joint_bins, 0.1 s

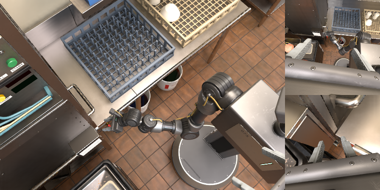R joints 13 -8 40 109 17 -62 -15, 508 -538 940, 62 -45 -64, -69 -71 -16, 46. L joints 148 19 -66 86 -67 49 -70, 309 -32 1667, 9 -74 -66, -99 3 -17, 110. Torso joints 867. Camera 540 -183 2305, -21 -25 -95, -77 64 0

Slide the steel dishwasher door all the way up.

131 128 127 129 145 131 125 106 128 128 128 128 128 128 128 255 128
